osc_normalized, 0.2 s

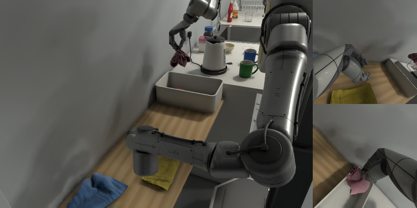R 531 -173 365, -7 -1 -100, 98 20 -7, 0, tips 18 46 132, 20 61 136, 5 58 134, -12 54 132. L 486 363 212, -8 -89 -44, -100 9 0, 27, tips 15 -29 134, 25 -72 135, 6 -72 135, -11 -72 131. Camera 139 1014 818, 35 -77 -54, -92 -38 -6

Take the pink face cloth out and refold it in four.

[0.029, 0.116, 0.068, 0.011, -0.022, -0.004, 1.00, 0.000, 0.000, 0.000, 0.000, 0.000, 0.000, 0.000, 0.000, 0.000, 0.000, 0.000, 0.000, 0.000, 0.000, 0.000, 0.000, 0.000, 0.000, 0.49, 0.000, 0.000, 0.000, 0.000, 0.000, 0.000, 0.000, 0.000, 0.000, 0.000, 0.000, 0.000]
